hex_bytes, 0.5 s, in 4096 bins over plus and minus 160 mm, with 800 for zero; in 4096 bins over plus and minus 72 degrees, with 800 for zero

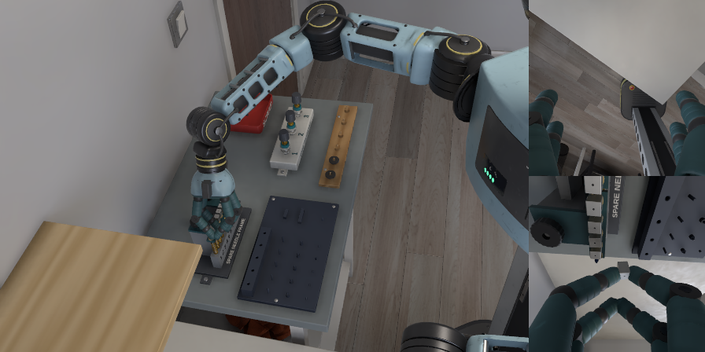R -203 933 730, -6 90 -43, 99 -1 -15, 3, tips 19 -3 129, 19 17 131, -19 5 130, -19 -4 130. L 103 787 253, 0 100 0, -35 0 94, 112, tips 19 66 131, 19 -66 131, -19 -66 131, -19 66 131. Base. Camera 1072, -8 73 68, 99 11 0

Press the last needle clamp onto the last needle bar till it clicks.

7E47588138247FF851FFF8007EA8168007F97F18008008008008008007FB8007FE800800800000800800800800800800800800800800800800800800800
